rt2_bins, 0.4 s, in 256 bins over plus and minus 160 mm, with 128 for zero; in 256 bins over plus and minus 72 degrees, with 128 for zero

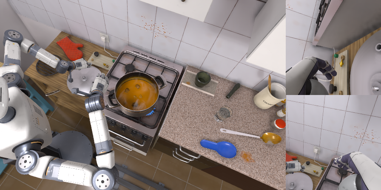R 459 37 433, -14 53 -84, 75 61 26, 96, tips 15 -12 123, 21 106 124, 4 106 125, -13 107 122, -28 104 102. L 462 423 108, 23 48 -84, -96 23 -14, 52, tips 15 -15 125, 23 -82 126, 6 -81 125, -10 -40 65, -21 -39 59. Base. Camera 427 -516 1326, 24 38 -89, 89 -46 5

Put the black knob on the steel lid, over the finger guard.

0 128 128 128 128 128 128 0 128 128 128 128 128 128 128 128 128 128 128 128 128 128 128 147 148 127 117 126 155 102 128 132 128 128 127 128 128 126 128 128 128 129 128 128 129 128 128 128
